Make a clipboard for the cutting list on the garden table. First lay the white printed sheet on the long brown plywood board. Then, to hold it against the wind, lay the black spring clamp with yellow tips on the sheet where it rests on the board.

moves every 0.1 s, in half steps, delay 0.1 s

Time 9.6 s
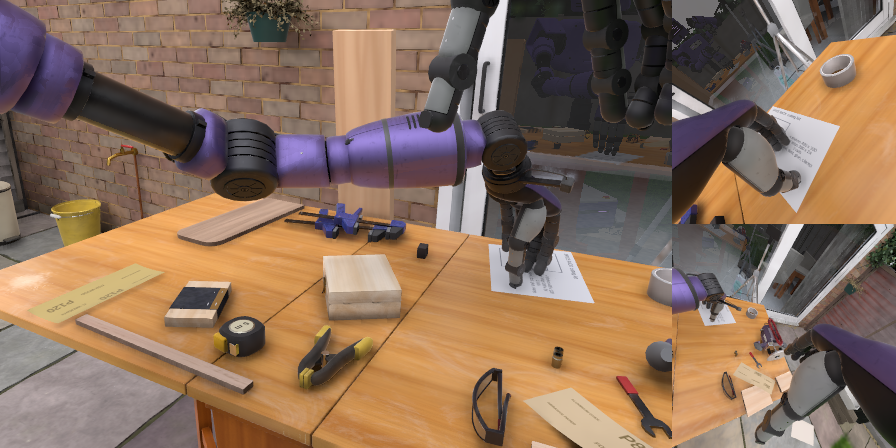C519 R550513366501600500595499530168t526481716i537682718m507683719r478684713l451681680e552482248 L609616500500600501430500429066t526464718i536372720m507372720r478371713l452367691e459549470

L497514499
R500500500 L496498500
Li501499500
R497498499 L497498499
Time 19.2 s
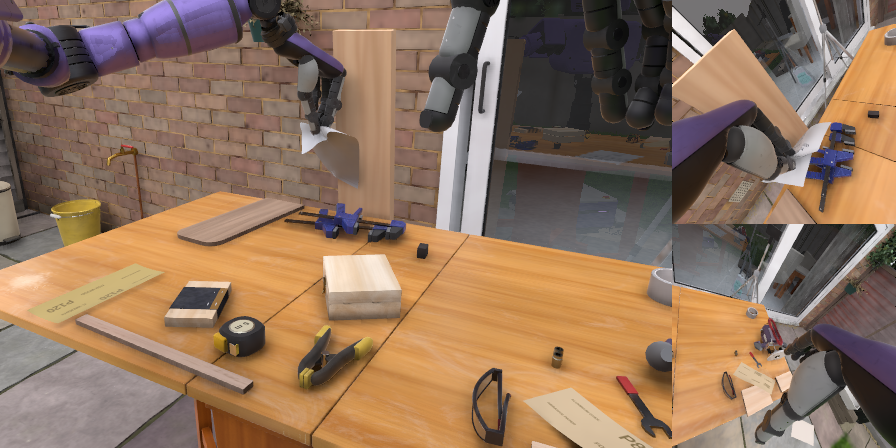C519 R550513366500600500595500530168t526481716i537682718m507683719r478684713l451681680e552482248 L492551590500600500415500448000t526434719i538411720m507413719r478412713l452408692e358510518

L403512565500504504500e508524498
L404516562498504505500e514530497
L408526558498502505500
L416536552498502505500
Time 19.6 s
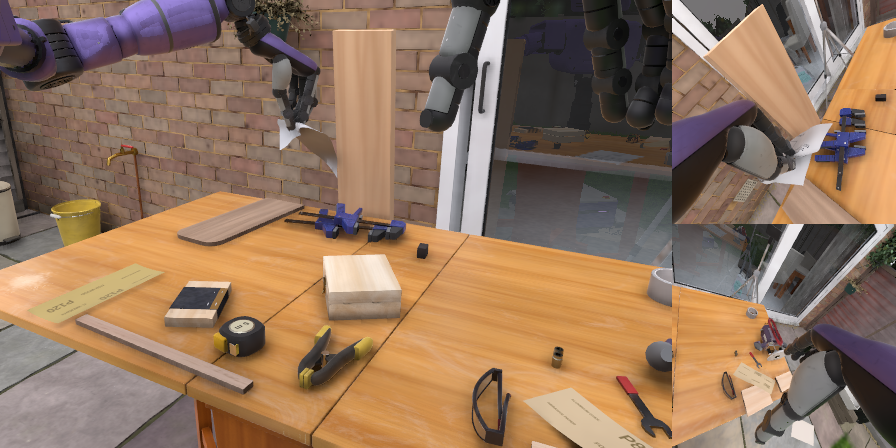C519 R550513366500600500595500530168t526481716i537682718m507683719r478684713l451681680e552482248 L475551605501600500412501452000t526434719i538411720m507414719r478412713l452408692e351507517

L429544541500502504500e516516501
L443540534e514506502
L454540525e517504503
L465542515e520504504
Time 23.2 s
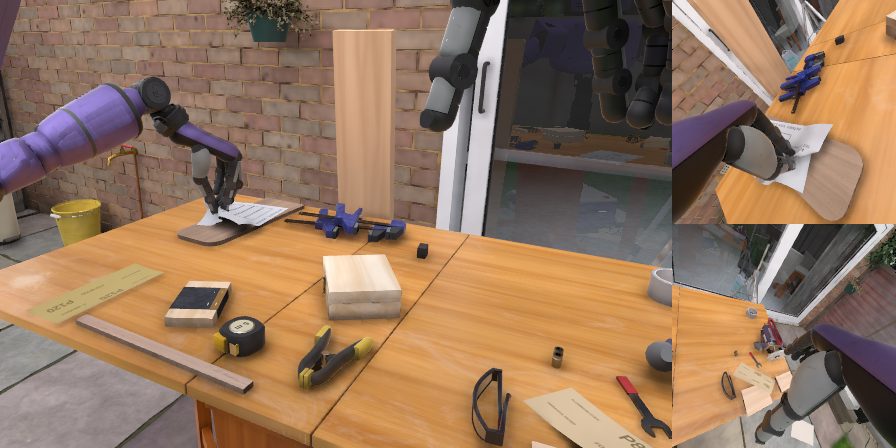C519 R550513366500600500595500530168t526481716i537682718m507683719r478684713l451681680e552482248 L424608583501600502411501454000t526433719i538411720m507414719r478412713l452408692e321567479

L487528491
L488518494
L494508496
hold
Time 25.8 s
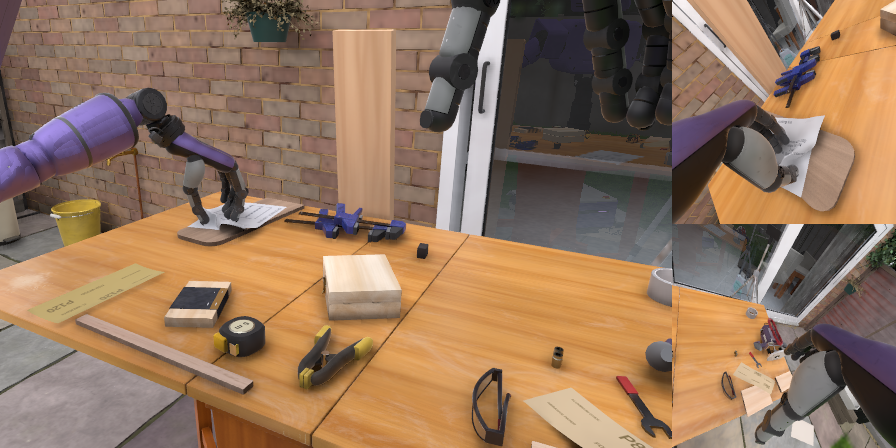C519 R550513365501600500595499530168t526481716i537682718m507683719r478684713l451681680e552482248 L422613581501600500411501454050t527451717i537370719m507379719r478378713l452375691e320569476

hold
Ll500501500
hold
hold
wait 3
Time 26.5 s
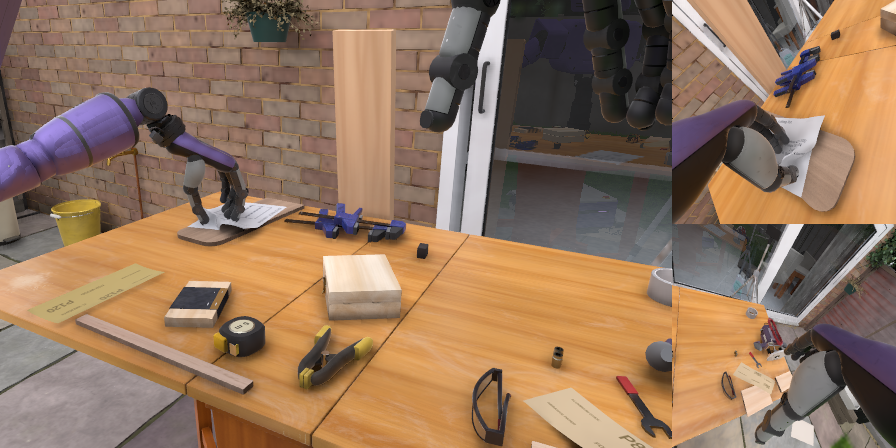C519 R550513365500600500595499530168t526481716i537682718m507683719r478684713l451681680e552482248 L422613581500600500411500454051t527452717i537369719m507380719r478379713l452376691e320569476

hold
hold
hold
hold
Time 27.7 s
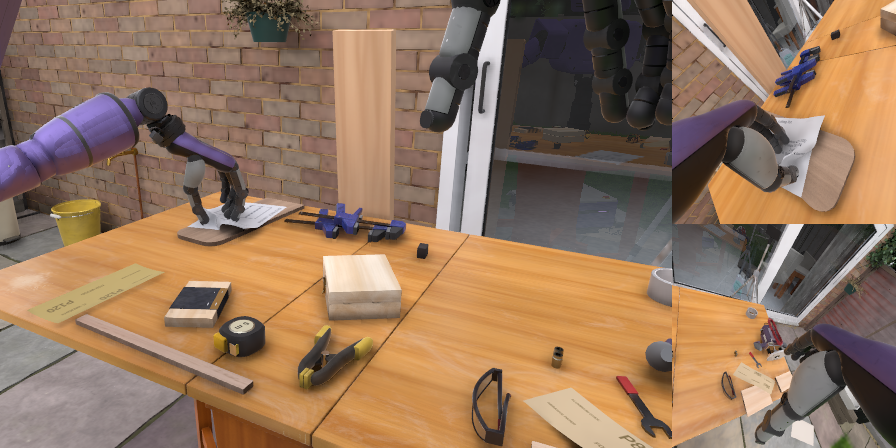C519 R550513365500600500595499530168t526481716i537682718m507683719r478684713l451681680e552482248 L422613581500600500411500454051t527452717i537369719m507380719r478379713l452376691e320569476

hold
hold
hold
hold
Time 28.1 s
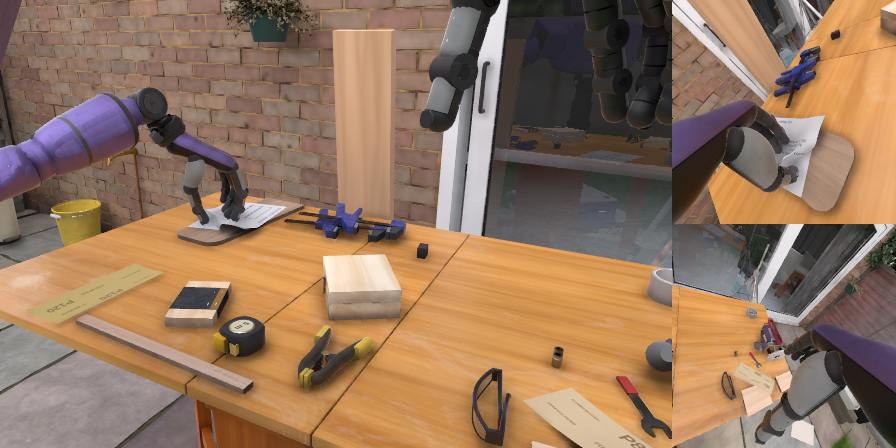C519 R550513365500600500595499530168t526481716i537682718m507683719r478684713l451681680e552482248 L422613581500600500411500454051t527452717i537369719m507380719r478379713l452376691e320569476

hold
hold
hold
hold
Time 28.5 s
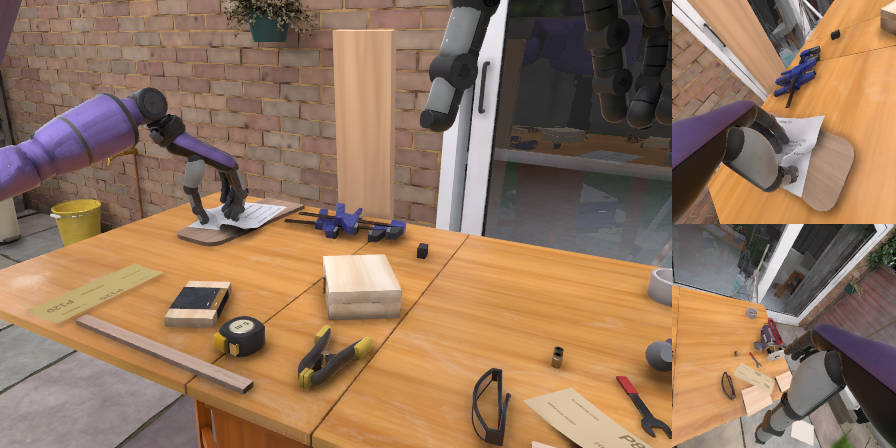C519 R550513365500600500595499530168t526481716i537682718m507683719r478684713l451681680e552482248 L422613581500600500411500454051t527452717i537369719m507380719r478379713l452376691e320569476

hold
hold
hold
hold
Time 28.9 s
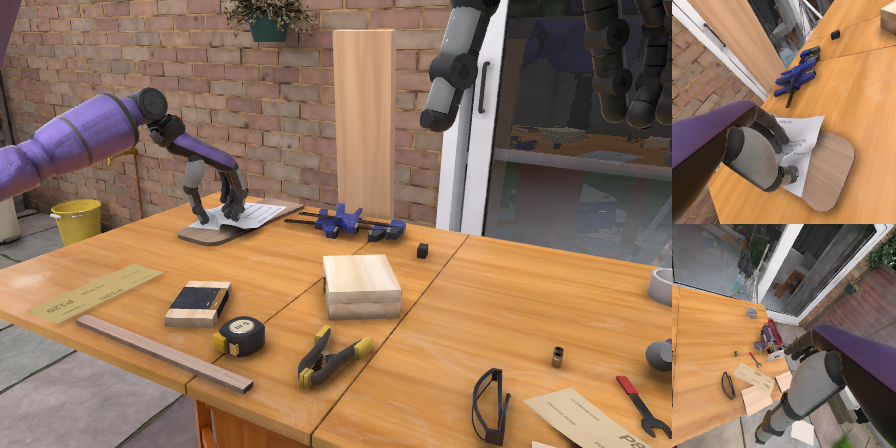C519 R550513365500600500595499530168t526481716i537682718m507683719r478684713l451681680e552482248 L422613581500600500411500454051t527452717i537369719m507380719r478379713l452376691e320569476

hold
L498484496t499504500m500499500
L499466494t499511501i500496500m500492501r500492501l500492501
L502444490t500520501i500490500m500481501r500483501l501487500
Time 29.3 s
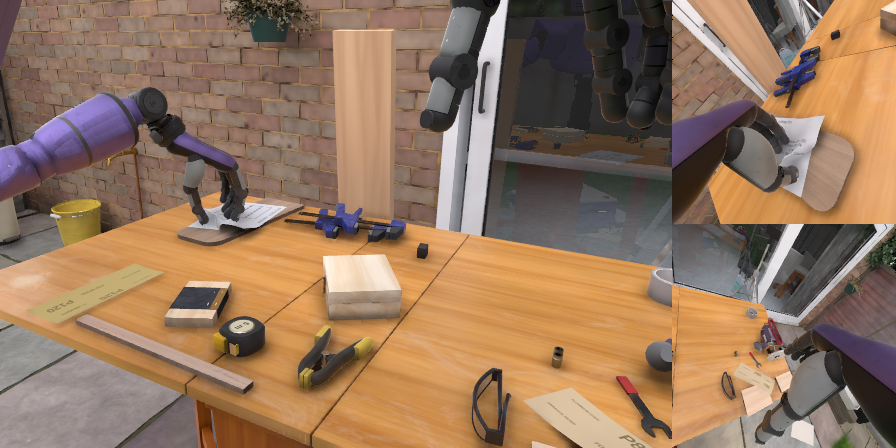C519 R550513366500600500595500530168t526481716i537682718m507683719r478684713l451681680e552482248 L422612581500600500411500454054t526454718i537369719m507380719r478379713l452376691e320569476

L504430485t500524500i500487500m500481500r500477500l501482500
L510418475500502500500m500485499
L517414463498506501500l500491500
L528422442496510502500l499494499
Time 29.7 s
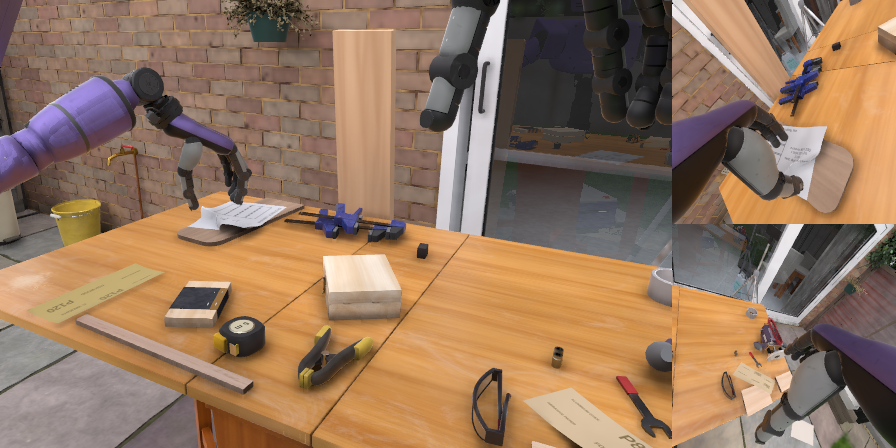C519 R550513366500600500596500530168t526481716i537682718m507683719r478684713l451681680e552482248 L423598578501600502411502454096t526479718i537356719m507358719r478356713l452357692e319567477

L536436423496514502500
L541464407496518502500l500498500
L545484400496520500500
L546498398496520500500
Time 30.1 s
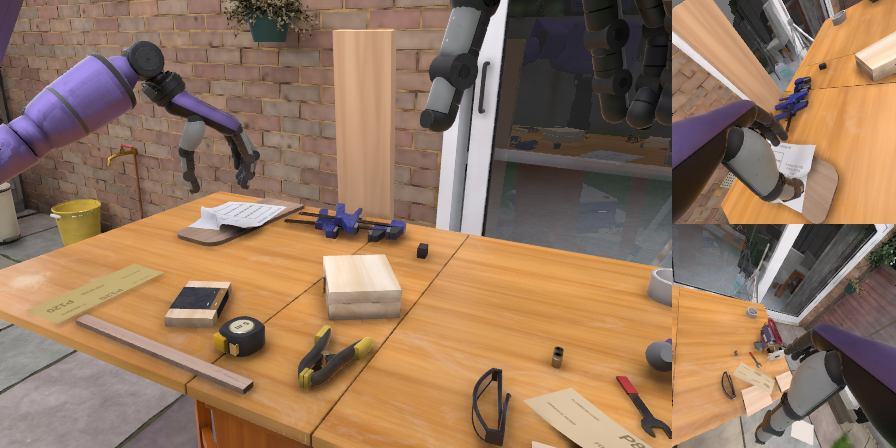C519 R550513365500600500596500530168t526481716i537682718m507683719r478684713l451681680e552482248 L431585563501600503408502462100t526481718i537355719m507355719r478354713l452350691e318565479

L546500398496520500500
L546500398494522501500
L546500398495522498500e515492517
L544502399495520498500
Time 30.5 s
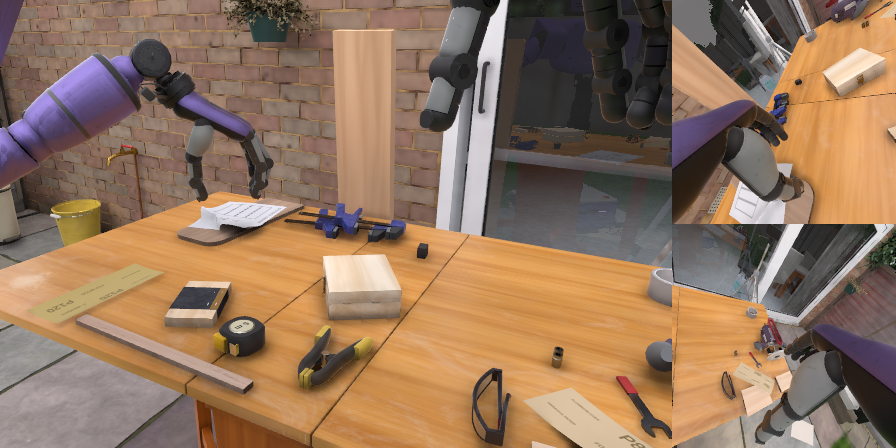C519 R550513365500600500596500530168t526481716i537682718m507683719r478684713l451681680e552482248 L441585541500600503403500475100t526481718i537355719m507355719r478354713l452350691e318567477

L543502397495520498500
L546498398495520498500
L546498398495520498500
L544500399494520496500
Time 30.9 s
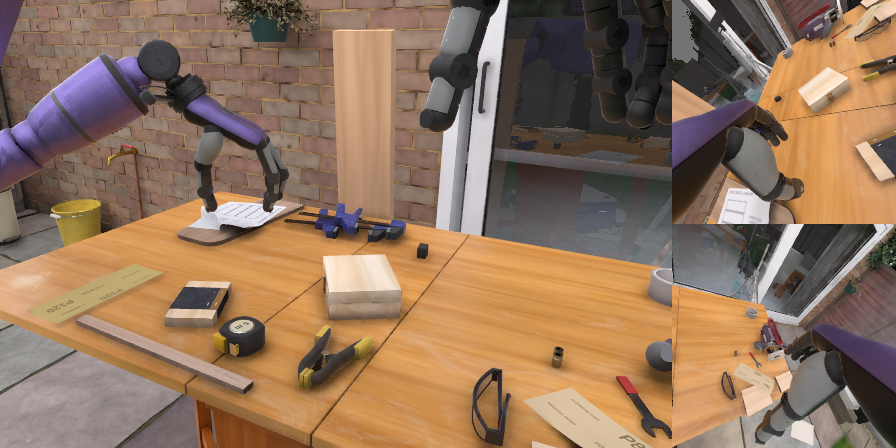C519 R550513366501600500596499530168t526481716i537682718m507683719r478684713l451681680e552482248 L452585520499600502401499489100t526481718i537355719m507355719r478354713l452350691e319567478

L543500397496520495500
L545500396496520495500
L545498396496520495500
L544498399496520495500
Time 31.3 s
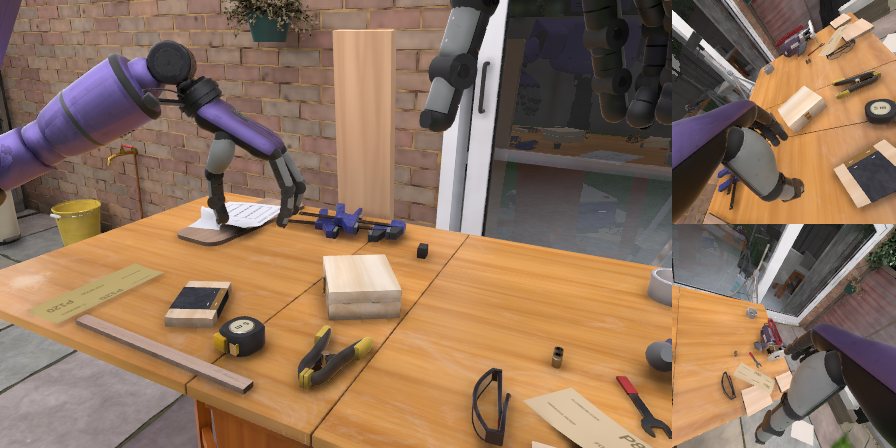C519 R550513366501600500596499530168t526481716i537682718m507683719r478684713l451681680e552482248 L462586498499600502400499504100t526481718i537355719m507355719r478354713l452350691e323565481

L544498399496520495500
L543498397496520495500
L543498397495520494500
L544498399494518492500e564498527
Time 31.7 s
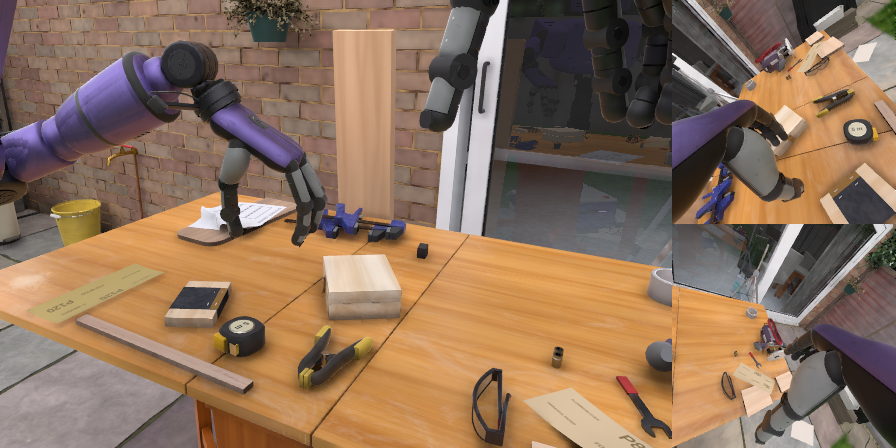C519 R550513366501600500596499530168t526481716i537682718m507683719r478684713l451681680e552482248 L472586477497600502402497518100t526481718i537355719m507355719r478354713l452350691e332561490

L542498399494518492500e570504521
R497498499 L540496405496518491500
L539496410495518489500e565494520
L538498413493516490500
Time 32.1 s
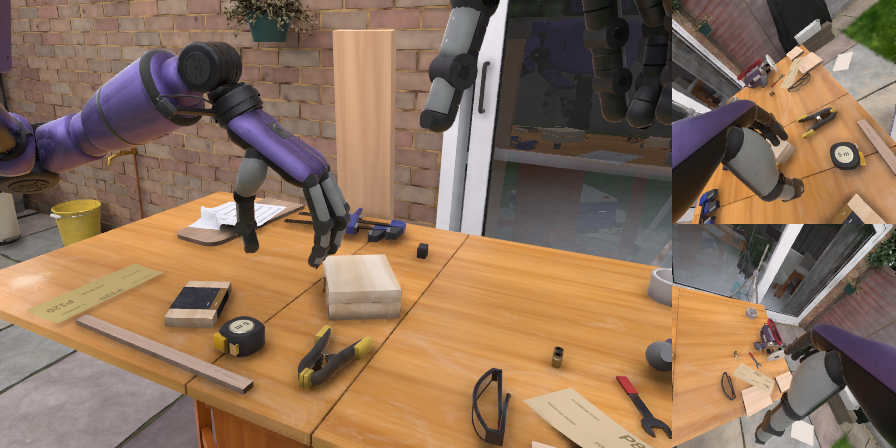C519 R550513366501600500596499530168t526481716i537682718m507683719r478684713l451681680e552482248 L482587456496600503405495531100t526481718i537355719m507355719r478354713l452350691e346556498

L538502413491516491500
L539508410491514491500
L538522413491512491500e569566464
L533534422491510491500e554570456
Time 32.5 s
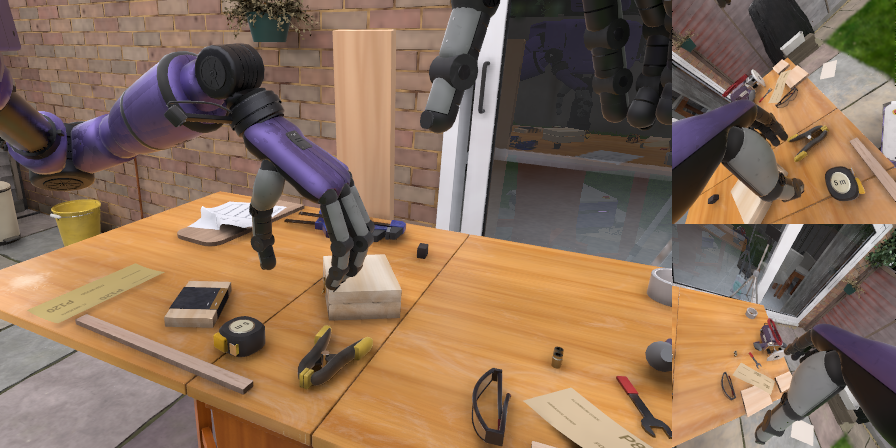C519 R550513365501600500596499530168t526481716i537682718m507683719r478684713l451681680e552482248 L491588438496600503409495542100t526481718i537355719m507355719r478354713l452350691e363558501

L525544437494508492500
L520546450
L514544460495502494500
L508538471
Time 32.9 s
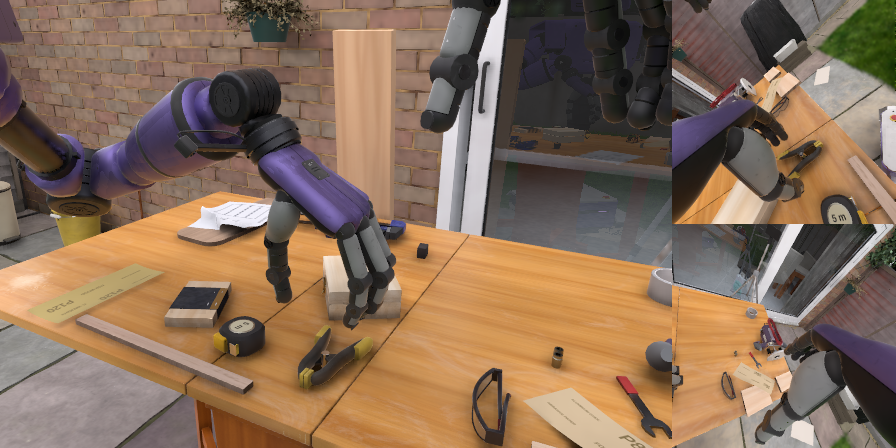C519 R550513365501600500596499530168t526481716i537682718m507683719r478684713l451681680e552482248 L498597425498600502412497547100t526481718i537355719m507355719r478354713l452350691e373569494

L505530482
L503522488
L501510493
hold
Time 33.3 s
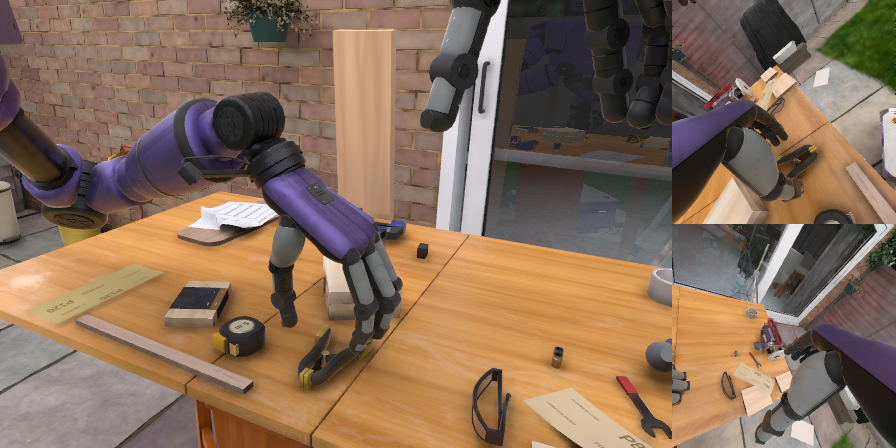C519 R550513365501600500595500530168t526481716i537682718m507683719r478684713l451681680e552482248 L500604420499600501412499547100t526481718i537355719m507355719r478354713l452350691e372573490

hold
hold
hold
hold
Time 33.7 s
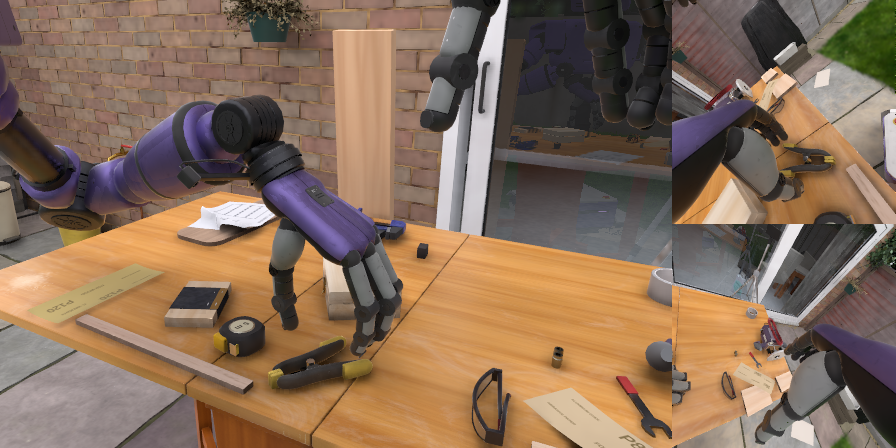C519 R550513365500600500595500530168t526481716i537682718m507683719r478684713l451681680e552482248 L500605420500600500412500547100t526481718i537355719m507355719r478354713l452350691e371573490

hold
L497498499500502500500
L494498496500510500500
L489498492500518500500
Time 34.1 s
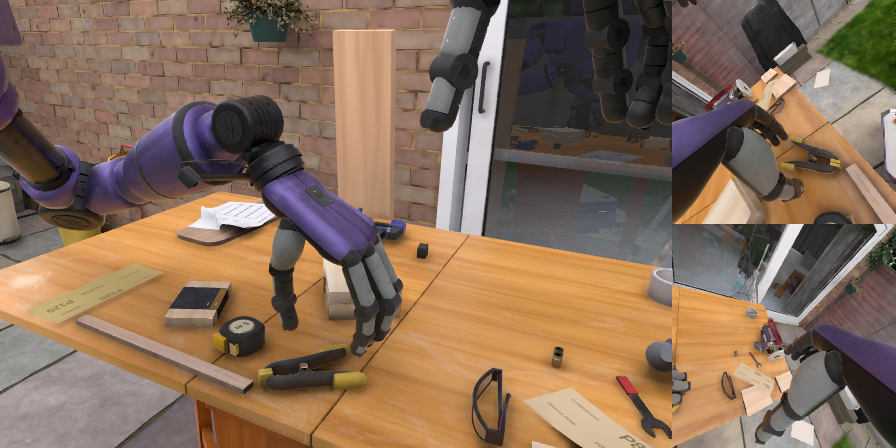C519 R550513365500600500595500530168t526481716i537682718m507683719r478684713l451681680e552482248 L500605420500600500412500548100t526481718i537355719m507355719r478354713l452350691e371573490

L487498486499526498500
L484498486499532498500
L482500486500536500500e532496502
L481500485498536501500
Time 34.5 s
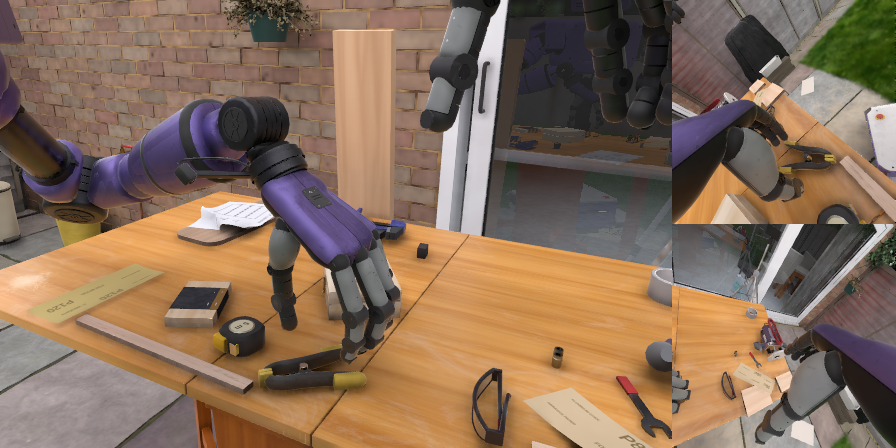C519 R550513365501600500595499530168t526481716i537682718m507683719r478684713l451681680e552482248 L498605417501600500423500564100t526481718i537355719m507355719r478354713l452350691e373570493

L482498482498534501500
L481498485499534503500
L481500485499536503500
L483502484498534501500
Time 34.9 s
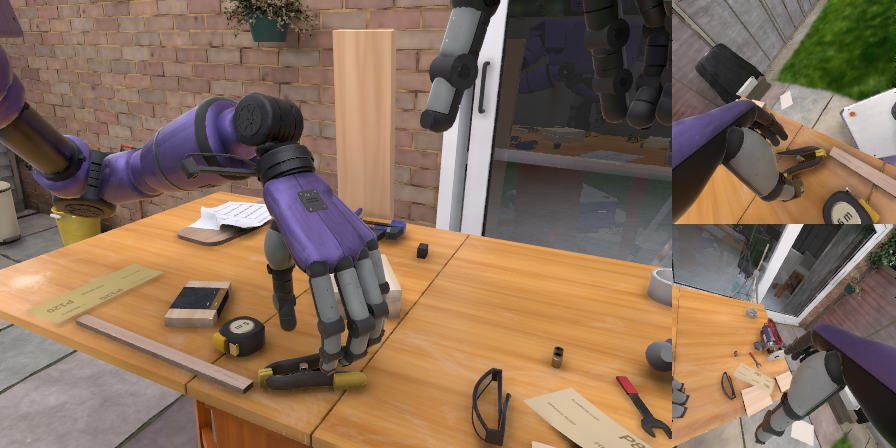C519 R550513365501600500596499530168t526481716i537682718m507683719r478684713l451681680e552482248 L494605413501600501445500583100t526481718i537355719m507355719r478354713l452350691e377568495

L483510484498532501500
L484522486498530501500
L491532491500518500500
L495538498501504502500
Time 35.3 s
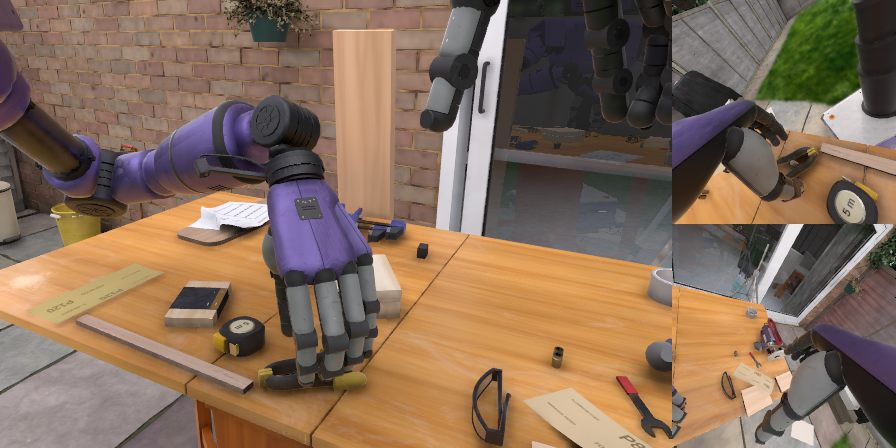C519 R550513365501600500596499530168t526481716i537682718m507683719r478684713l451681680e552482248 L491607410501600500468500595100t526481718i537355719m507355719r478354713l452350691e383568494

L496534500
L497524499
hold
L500500500
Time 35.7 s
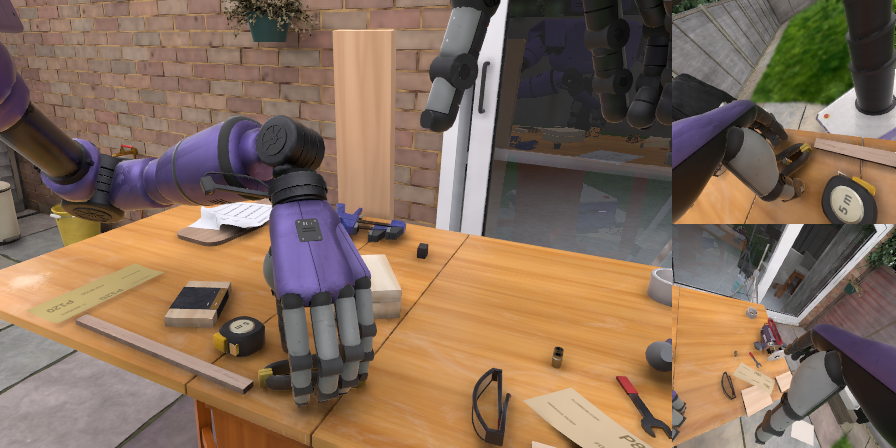C519 R550513365501600500595499530168t526481716i537682718m507683719r478684713l451681680e552482248 L491615410500600500470500596100t526481718i537355719m507355719r478354713l452350691e382570493

L498498501
hold
hold
hold
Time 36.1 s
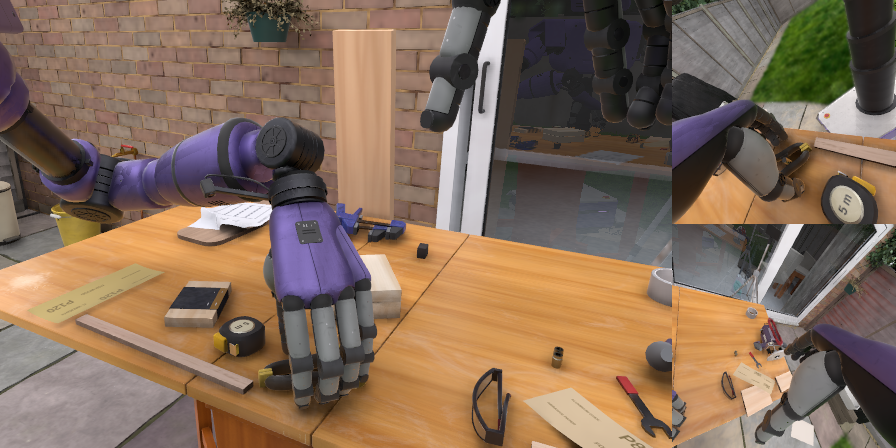C519 R550513365500600500595500530168t526481716i537682718m507683719r478684713l451681680e552482248 L491615410500600500470500595100t526481718i537355719m507355719r478354713l452350691e381570493

Lt500495500i500505500m500505500r500505500l500504500
hold
Lt500495500i500505500m500505500r500505500l500504500
Lt500496500i500505500m500505500r500505500l500504500
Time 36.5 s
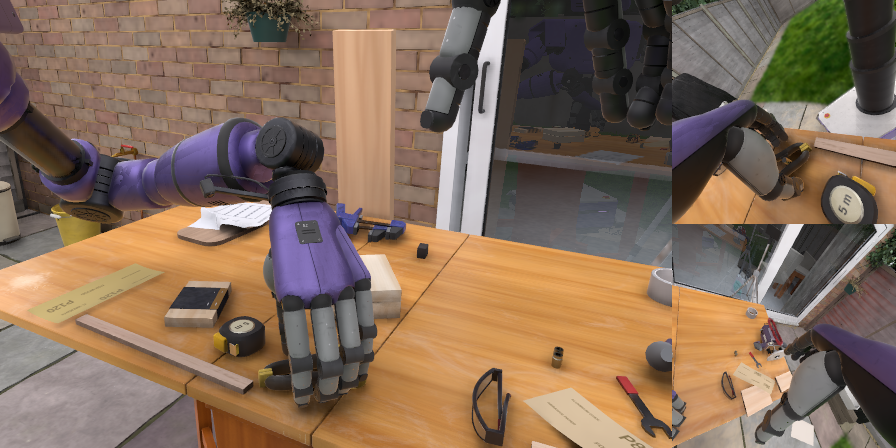C519 R550513365500600500595499530168t526481716i537682718m507683719r478684713l451681680e552482248 L491615410500600500470500595093t526478718i537359719m507359719r478358713l452354691e381570493

Lt500496500i500505500m500505500r500505500l500504500
Lt500496500i500505500m500505500r500505500l500504500
Lt500496500i500505500m500504500r500505500l500504500
Lt500496500i500505500m500504500r500505500l500504500
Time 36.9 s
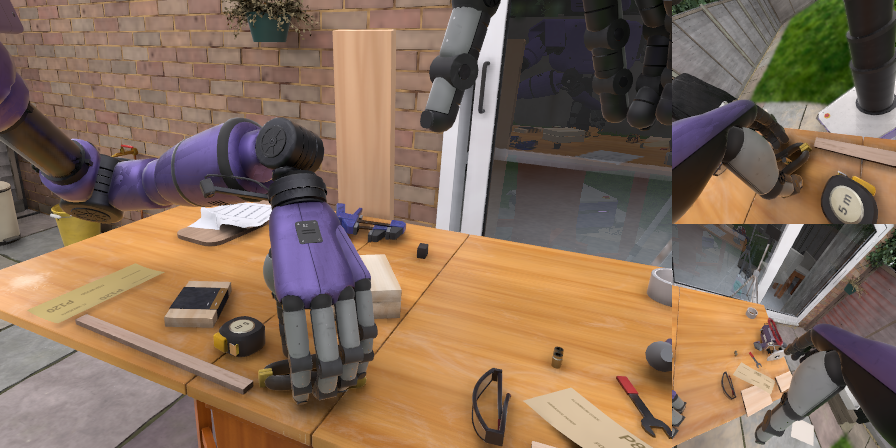C519 R550513365500600500595499530168t526481716i537682718m507683719r478684713l451681680e552482248 L491615410500600500470500595082t526473718i537365719m507365719r479364713l452359691e381570493

Lt500496500i500505500m500504500r500505500l500504500
Lt500496500i500505500m500504500r500505500l500504500
Lt500496500i500505500m500504500r500505500l500504500
Lt500496500i500505500m500504500r500505500l500504500
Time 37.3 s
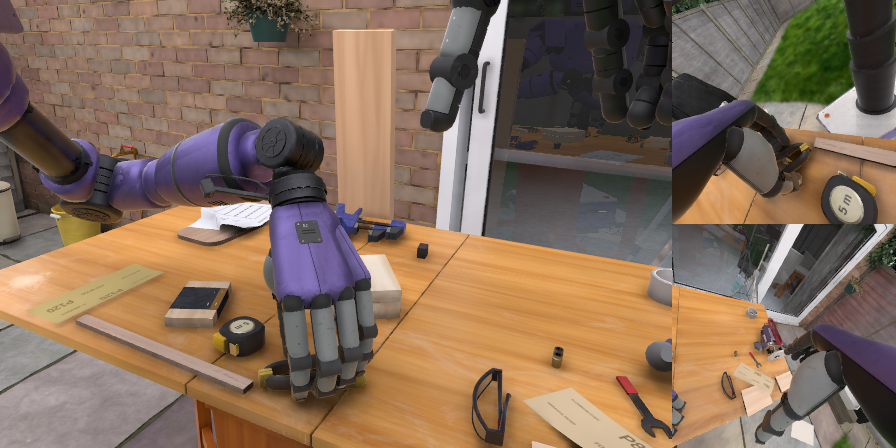C519 R550513365501600500595499530168t526481716i537682718m507683719r478684713l451681680e552482248 L491615410500600500470500595071t526468718i537372719m507371719r479371713l452364691e381570493

Lt500496500i500505500m500504500r500505500l500504500
Lt500496500i500505500m500504500r500505500l500504500
Lt500495500i500505500m500504500r500505500l500504500
Lt500495500i500505500m500504500r500505500l500504500
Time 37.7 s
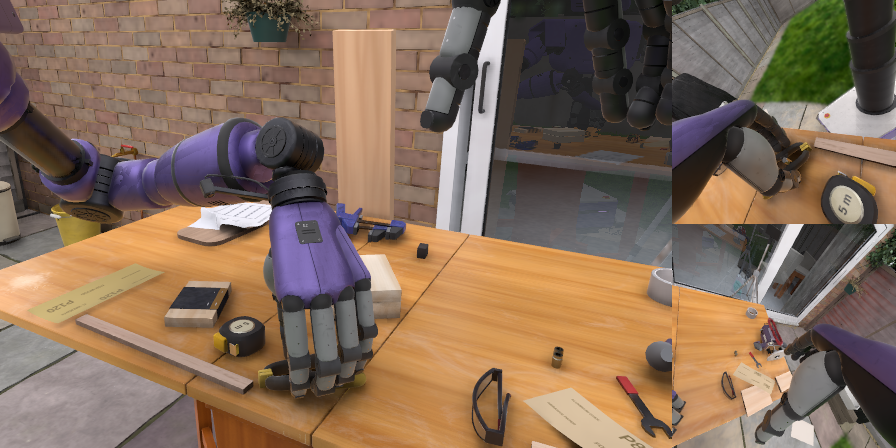C519 R550513365500600500595499530168t526481716i537682718m507683719r478684713l451681680e552482248 L491615410500600500470500595060t527463718i537378719m507376719r479377713l452370691e381570493

Lt499500500i500505500m500504500r500501500l500505500
Li500501500m500504501l500505500
Lm500504501l500505500
Li500499500m500505500l500505500
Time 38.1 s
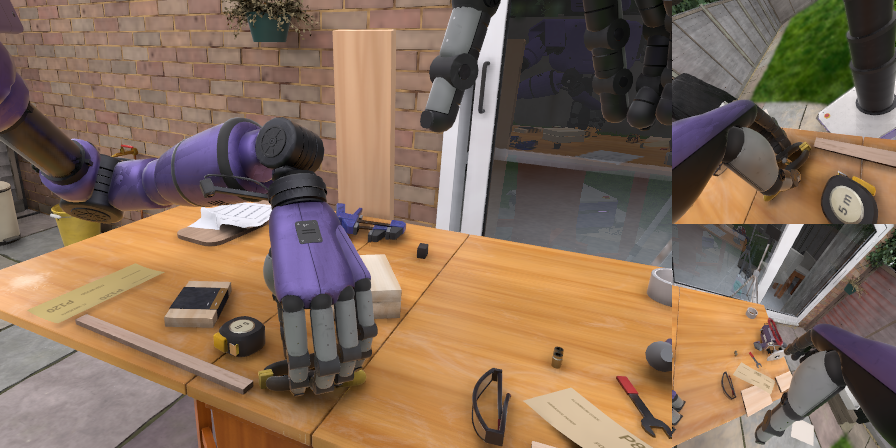C519 R550513365501600500595499530168t526481716i537682718m507683719r478684713l451681680e552482248 L491615410500600500470500595055t526463718i537383720m507381719r479380713l452376691e381570493

Lt500494499i500503499m500501499r500501500l500507500
Lt501487498i500507499m500501499r500502499
Lt501482497i500509498m500503498r500503499
Lt501482497i500509498m500505498
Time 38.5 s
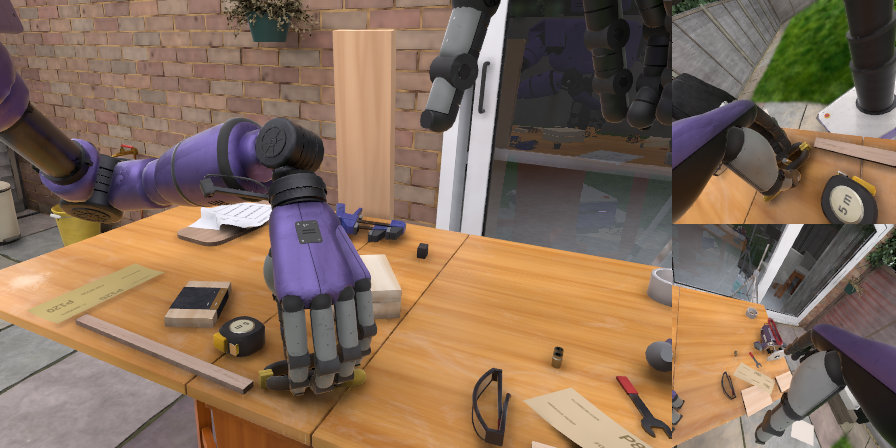C519 R550513365500600500595499530168t526481716i537682718m507683719r478684713l451681680e552482248 L491615410500600500470500595052t526461718i537383719m507382719r479380713l452384691e381570493

Lt501482497i500510498r500502500l500501500
Lm500506499
hold
hold
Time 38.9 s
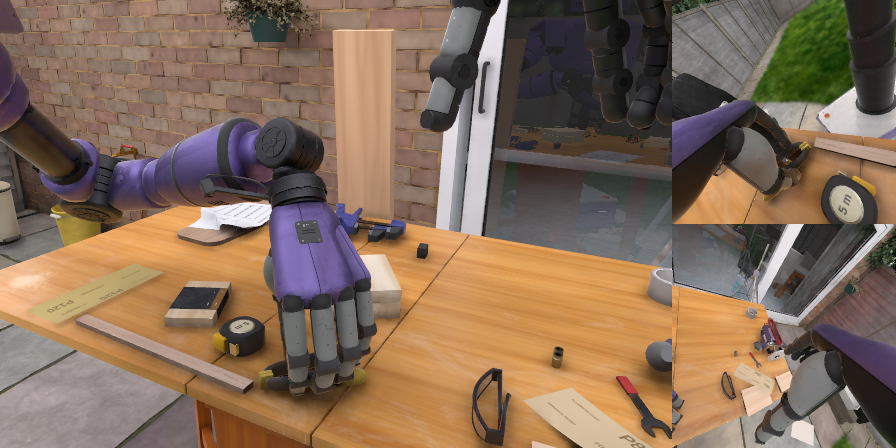C519 R550513365501600500595499530168t526481716i537682718m507683719r478684713l451681680e552482248 L491615410500600500470500595051t527460718i537384720m507383719r478381713l452385691e381570493

hold
hold
hold
L497500499
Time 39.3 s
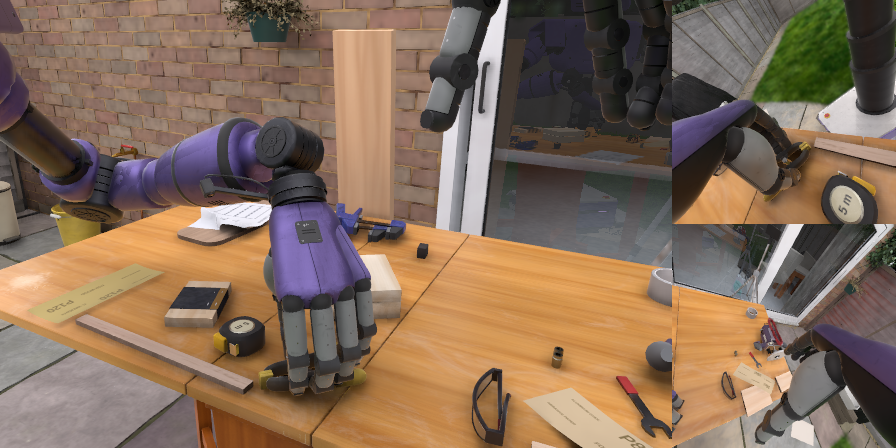C519 R550513365501600500595499530168t526481716i537682718m507683719r478684713l451681680e552482248 L491615410500600500470500595051t527460718i537384720m507383720r478381713l452385691e381570493

hold
hold
L496488502
L496474506
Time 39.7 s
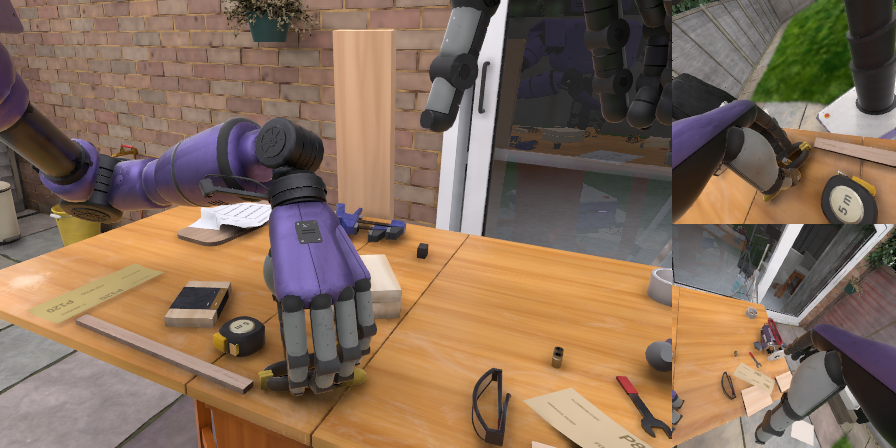C519 R550513365501600500595499530168t526481716i537682718m507683719r478684713l451681680e552482248 L491615410500600500470500595051t527460718i537384720m507383720r478381713l452385691e381570493

L496456511e524496499
L496442515
L494428519
L493418526
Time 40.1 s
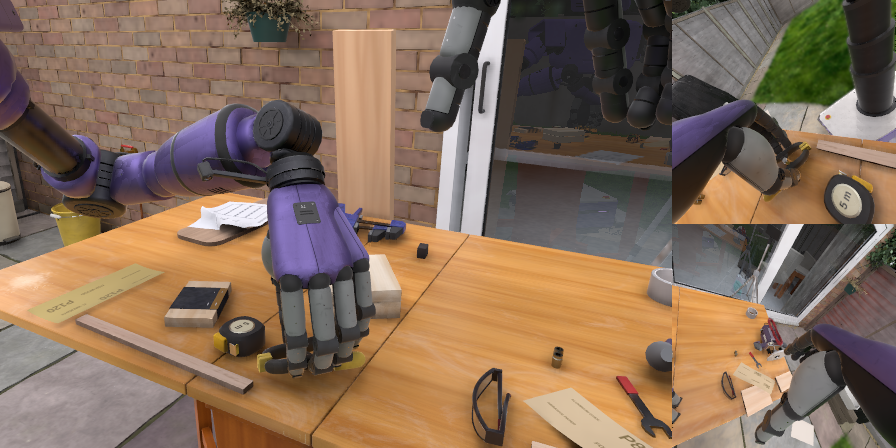C519 R550513365500600500595500530168t526481716i537682718m507683719r478684713l451681680e552482248 L490607412501600500470500595051t527460718i537384720m507383720r478381713l452385691e382567495

L490416543501496502500t500482497m500505498r500502499
L485422561499490503500
L481442580499486503500
L477464594501484502500e455458526
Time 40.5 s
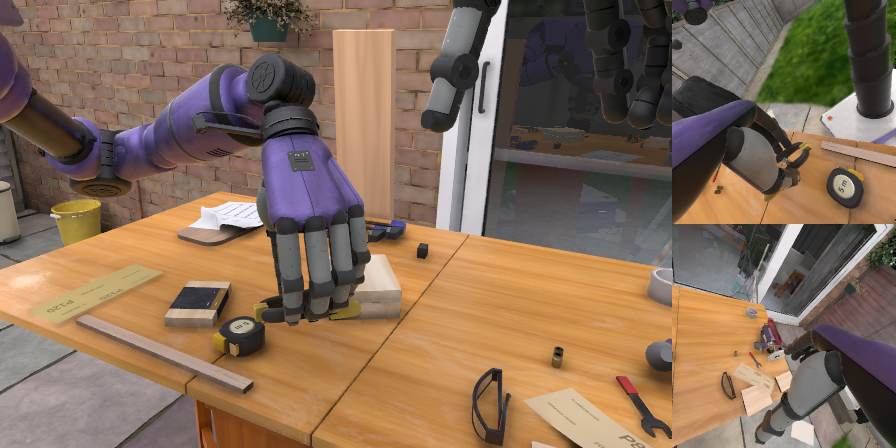C519 R550513365500600500595500530168t526481716i537682718m507683719r478684713l451681680e552482248 L488589420501600500467501594051t527460718i537384720m507383720r478381713l452385691e380558502

L474484602502480504500e443462521
L473498604502480504500
L472506603503480505500
L472508598503480507500e465488501
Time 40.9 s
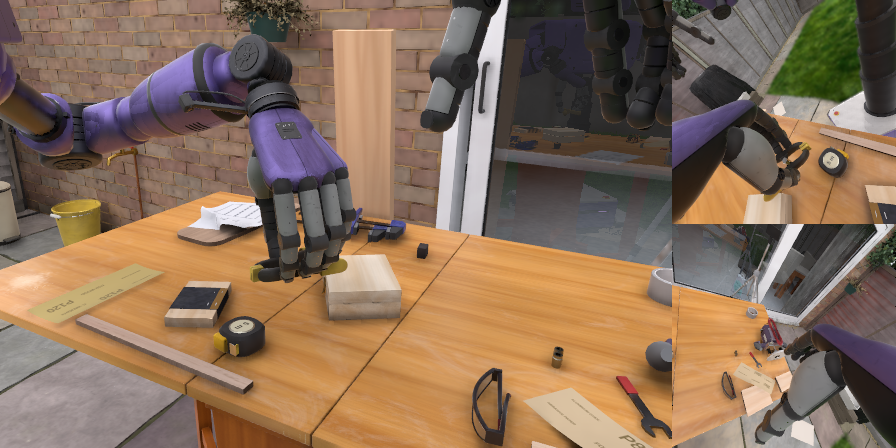C519 R550513365500600500595500530168t526481716i537682718m507683719r478684713l451681680e552482248 L483584441503600498454503589051t527460718i537384720m507383720r478381712l452385691e361546507

L472508598505482506500e481526485
L470508599505482506500e486528485
L470508599506480508500e491506495
L474506597507482510500
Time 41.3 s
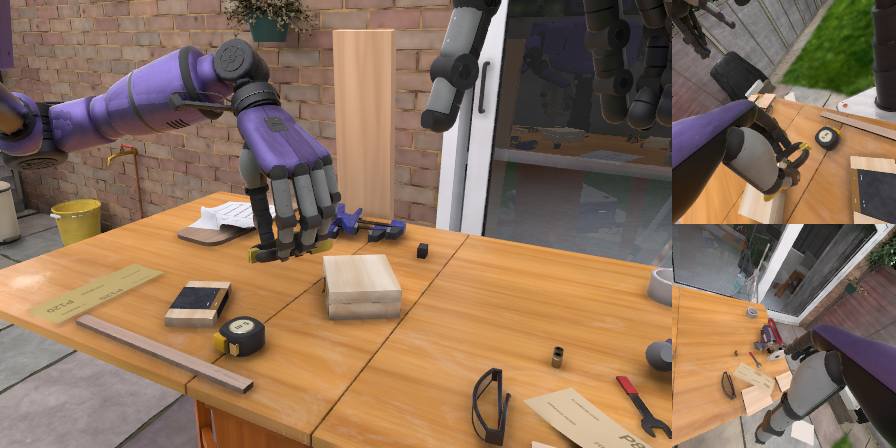C519 R550513365500600500595500530168t526481716i537682718m507683719r478684713l451681680e552482248 L478585463504600497441505581051t527460718i537384720m507383720r478381712l452385691e344548503

L477504595506482508500t499482496i499511497r500501500
L478502597506482508500
L477502600506482508500
L478500602508482507500
